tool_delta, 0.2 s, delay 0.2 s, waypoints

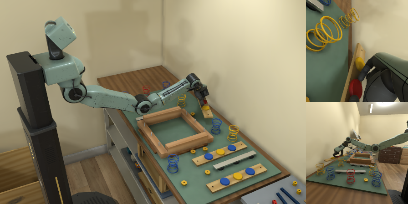R 332 1035 1677, 41 91 -8, 18 0 98, 24, tips 23 26 129, 23 85 131, 8 53 78, -14 50 69. Camera 1112, 0 52 85, 100 1 0

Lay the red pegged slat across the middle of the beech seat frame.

R479467484514500531483t500512496i502488496m500500499r500501499
